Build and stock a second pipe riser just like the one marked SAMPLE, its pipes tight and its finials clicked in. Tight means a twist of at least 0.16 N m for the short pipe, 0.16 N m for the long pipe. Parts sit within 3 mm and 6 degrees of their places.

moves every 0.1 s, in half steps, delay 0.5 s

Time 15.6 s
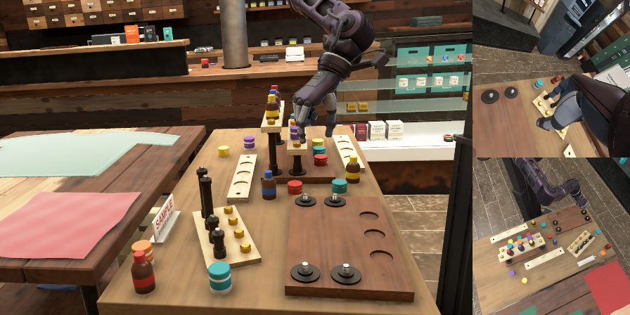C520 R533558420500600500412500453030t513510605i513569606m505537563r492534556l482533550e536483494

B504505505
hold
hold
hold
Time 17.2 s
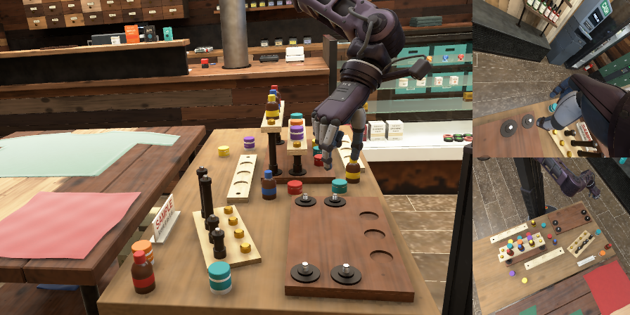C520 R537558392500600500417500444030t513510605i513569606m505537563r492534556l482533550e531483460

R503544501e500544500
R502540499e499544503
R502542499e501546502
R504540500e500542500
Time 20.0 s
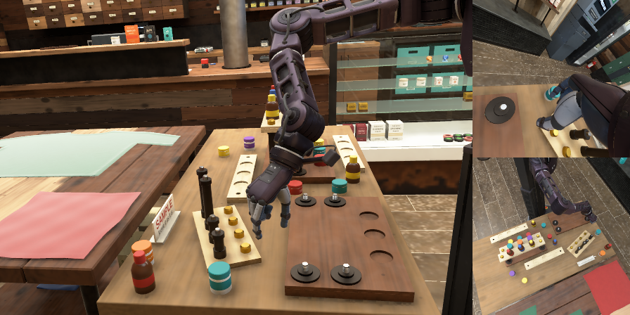C520 R509595406501600500418501443030t513510605i513569606m505537563r492534556l482533550e530513476

R477514512
R493510504
hold
hold
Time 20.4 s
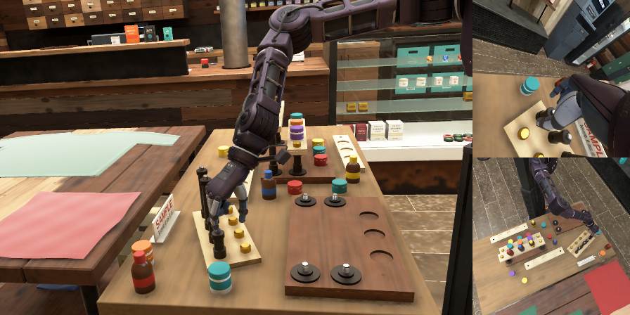C520 R489597417500600500419500442030t513510605i513569606m505537563r492534556l482533550e530512479

hold
R504512502t500506500i500495500
R505524504
R505526504i500495500
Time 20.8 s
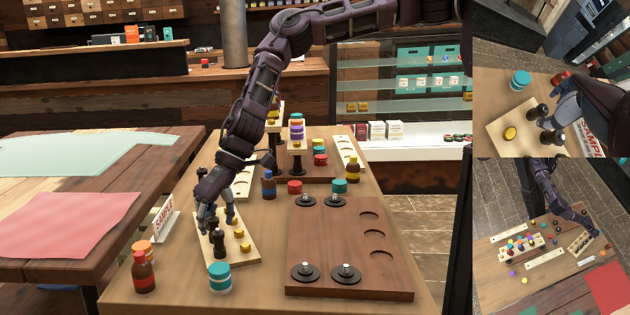C520 R482600420500600500419500442030t513510605i513569606m505537563r492534556l482533550e530514478

R503518501t500505500i500494500
R503510501t500505500i500494500
Rt500505500i500494500
Rt500505500i500494500
Rt500506500i500494500
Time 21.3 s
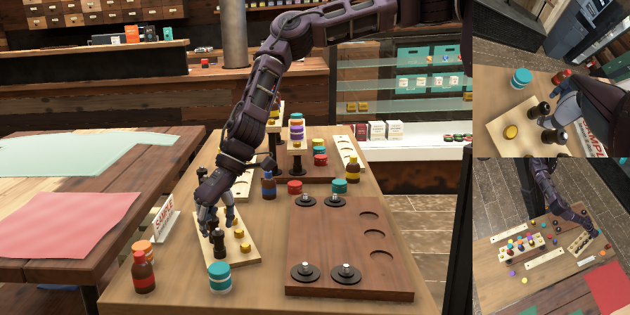C520 R482602421500600500419500442027t513512605i513567606m505537563r492534556l482533550e530516478

Rt500506500i500498500
Rt500508498i501491498l500500499
Rt502520493i504478492m500500497r500500498l500500498
Rt503531486i506467484
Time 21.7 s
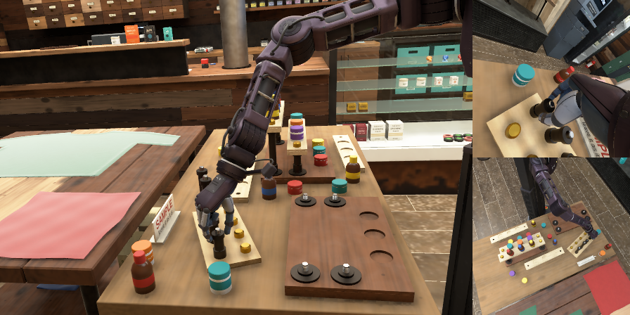C520 R483605421500600500419500442017t513519605i513559606m505537563r492534556l482533550e531518477

Rt504534484i506466482r500500497l501500498
R503488498t504534484i505466482m500500497l501501498
R503468498r500500498
R510450496500494500500m500500497r500500498l500500498
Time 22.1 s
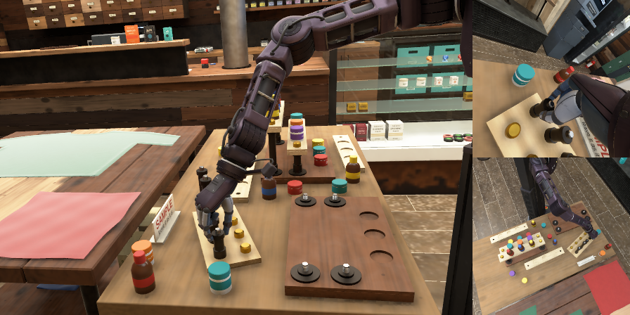C520 R483605421500600500419500442012t513522605i513557606m505537562r492534555l482533550e531518477

R517444494500486500500m500500497r500500498l500500498
R528450488500478500500e500472526
R535460485500470500500m500500498r500500498l500500498e502478527
R541466482500464500500m500500498r500500498e502482522
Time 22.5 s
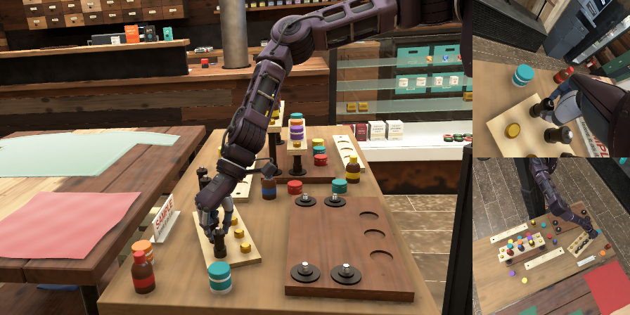C520 R483605421500600500419500442010t513523605i513556605m505537559r492534553l482533548e531517477

R542474481500464500500e501482513
R544478480500462500500e500486507
R544482480500462500500m500501499r500501499l500501499e500486504
R546484479500462500500e500492504
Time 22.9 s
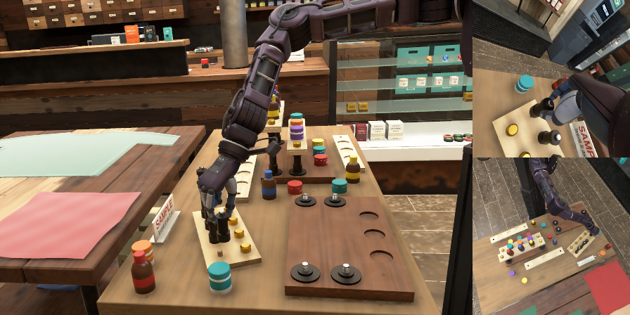C520 R485595420500600500424500435010t513524605i513556605m505537556r492534551l482534546e530511482

R546486479500462500500e500502504
R547488480500460500500e500508504
R547488480500460500500r500501499l500501499
R547488480500460500500
